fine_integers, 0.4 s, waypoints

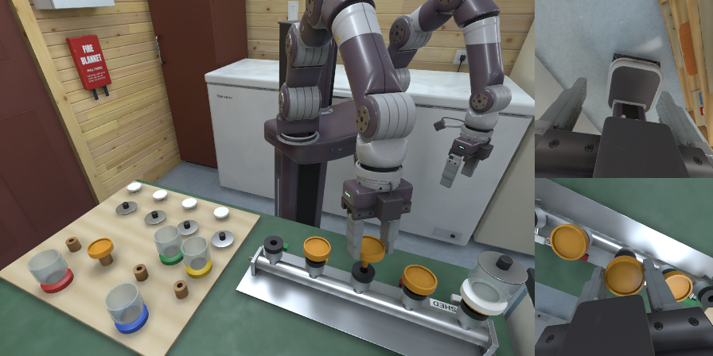R 490 -348 170, 17 -6 -98, -35 -94 0, 50. L 392 134 95, 0 0 -100, 0 -100 0, 94. Base. Camera 695 -672 537, -72 42 -54, 51 86 -2
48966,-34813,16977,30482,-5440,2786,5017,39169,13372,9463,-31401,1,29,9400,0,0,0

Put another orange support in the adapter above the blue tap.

48940,-34844,14582,30478,-5444,2794,4019,39132,13283,9487,-31405,1,15,9400,13,42,1
